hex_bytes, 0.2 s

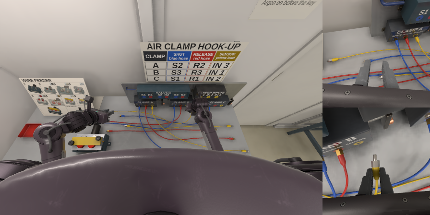R 220 683 356, 7 96 28, 97 0 -24, 12. L -301 557 291, 19 76 63, 96 0 -28, 23. Base. Head 0 60. Camera 778, 0 87 50, 100 0 0

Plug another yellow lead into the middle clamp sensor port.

80D79B85C8697FA6B0FFF7FD802803800800800CB5800800800800800
